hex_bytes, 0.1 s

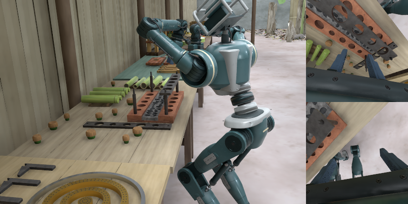R 256 380 2012, 0 100 0, 67 0 74, 110. L 83 325 1800, -31 95 -9, 27 0 -96, 49. Base. Camera 1350, -1 30 95, 100 5 0

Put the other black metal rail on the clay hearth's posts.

80080080080080080000076A8507EA7A681F7308D9800800800
